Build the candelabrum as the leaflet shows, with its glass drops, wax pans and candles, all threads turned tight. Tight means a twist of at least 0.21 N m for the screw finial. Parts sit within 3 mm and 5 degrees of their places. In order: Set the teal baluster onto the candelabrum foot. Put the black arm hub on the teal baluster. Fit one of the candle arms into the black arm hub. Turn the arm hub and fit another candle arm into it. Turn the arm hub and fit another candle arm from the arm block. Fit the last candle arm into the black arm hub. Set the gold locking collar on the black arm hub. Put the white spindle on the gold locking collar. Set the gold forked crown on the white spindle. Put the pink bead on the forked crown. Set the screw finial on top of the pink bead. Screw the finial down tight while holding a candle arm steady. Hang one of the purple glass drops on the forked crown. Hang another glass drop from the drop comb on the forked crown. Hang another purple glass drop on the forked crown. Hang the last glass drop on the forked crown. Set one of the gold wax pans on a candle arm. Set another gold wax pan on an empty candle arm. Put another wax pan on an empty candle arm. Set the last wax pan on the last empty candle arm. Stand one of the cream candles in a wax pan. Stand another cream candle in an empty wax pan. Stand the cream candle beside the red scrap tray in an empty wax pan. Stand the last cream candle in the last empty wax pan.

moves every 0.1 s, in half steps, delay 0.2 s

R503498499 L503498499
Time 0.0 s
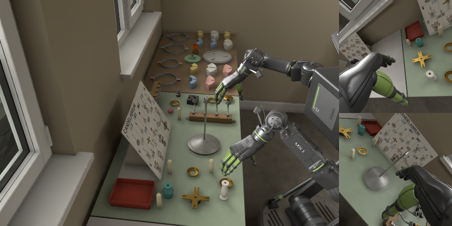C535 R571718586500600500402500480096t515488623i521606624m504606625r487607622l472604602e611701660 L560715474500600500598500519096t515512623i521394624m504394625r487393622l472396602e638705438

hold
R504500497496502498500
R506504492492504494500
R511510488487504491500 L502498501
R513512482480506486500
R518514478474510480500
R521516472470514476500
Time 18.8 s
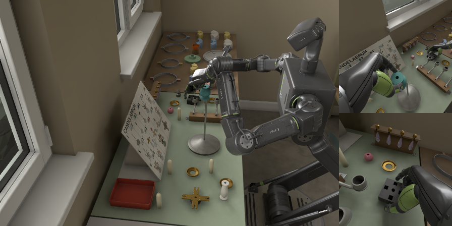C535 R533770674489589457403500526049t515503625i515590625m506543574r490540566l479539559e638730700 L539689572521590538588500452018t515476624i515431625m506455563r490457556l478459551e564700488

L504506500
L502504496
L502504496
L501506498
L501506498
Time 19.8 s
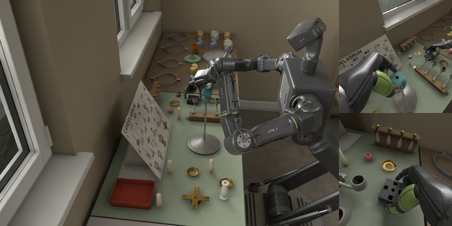C535 R533770674489589456403500526049t515503625i515590625m506543574r490540566l479539559e638730700 L541693577521590538588500452018t515476624i515431625m506455563r490457556l478459551e563702490

L502568496
L502580496
L502588496
L503590499
L501590498
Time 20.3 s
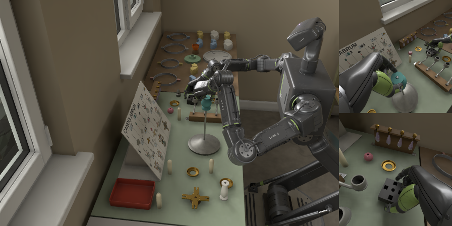C535 R533770674489589456403500526049t515503625i515590625m506543574r490540566l479539559e638730700 L541709576521590539588500452018t515476624i515431625m506455563r490457556l478459551e566711486

L501590498
L502590496
L501588498e530536480
L501588498e531536482
L502584496
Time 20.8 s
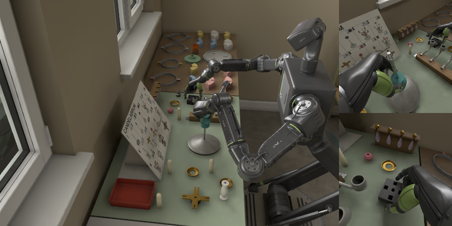C535 R533770674489589456403500526049t515503625i515590625m506543574r490540566l479539559e638730700 L541731576521590539588500452018t515476624i515431625m506455563r490457556l478459551e574725481

L501566498
L501544498
L501524498
L502512496
L501502498
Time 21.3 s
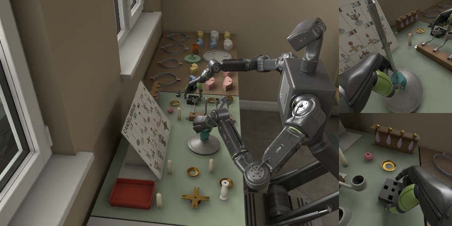C535 R533770674489589457403500526049t515503625i515590625m506543574r490540566l479539559e638730700 L541752576521590539588500452018t515476624i515431625m506455563r490457556l478459551e581733478

hold
hold
R501498498t500503500i500495500 Lt501483496i503517496
R500500496 Lt500494499i501506499
Rt500503500i500495500 L501496498t500501500i500499500
Rt500503500i500495500 L500496496t500503500i499497500
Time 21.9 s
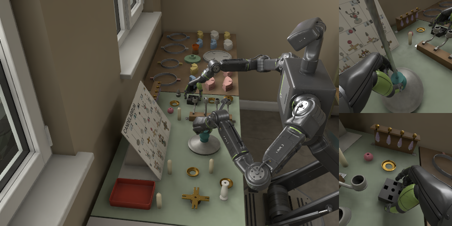C535 R533770674489589456403500526046t515504625i515587625m506543574r490540566l479539559e638730700 L541753576521590539588500452018t515476624i515431625m506455563r490457556l478459551e582734478

Rt500503500i500495500 L494490481t500505500i500495500
Rt500503500i500495500 L484484461t500507500i500493500m500501505r500502504l500501502
Rt500503500i500495500 L482480433503504499500t500505500m500502507r500501503l501502506
Ri499500500 L487482411503512499500i500497500m500502508r500502507
Rt501504500i501494500 L501486400502520496500m500500506l500501502
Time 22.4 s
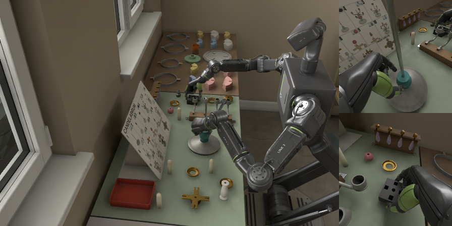C535 R533771674489589456403500526039t515508625i515581625m506543574r490540566l479539559e638730699 L539751571521590539588500452028t514483624i515424625m506456565r490458558l478459553e583732475

Rt502516499i502483498m500500497r500501498l500500498 L517490399502524496500t501500500m500499504r500500504l500500502
R503496499t502526496i503472494r500500497l501500497 L525492398504526497500m500499503r500500502l500500502
R503490499t502529495i503472493m500500497 L525494398504528497500r500500502
R503472499t502530494i503470492m500500497r500500497l501501497 L525492398504528496500
R501450498m500500497r500500497 L524492400504528496500r500500501l501500501
